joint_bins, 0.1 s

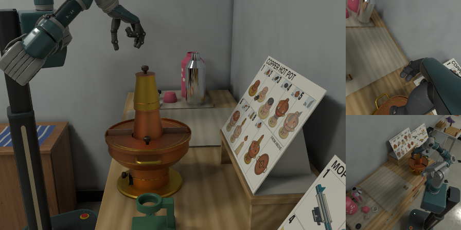R joints 110 117 -64 129 108 -92 7, 264 -390 432, 0 1 -100, 99 16 0, 60, tips 15 9 125, 24 84 125, 6 84 125, -10 40 66, -21 39 60. Torso joints 740. Base. Camera -89 -1574 623, 38 86 -34, 91 -41 -1

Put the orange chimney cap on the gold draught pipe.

done
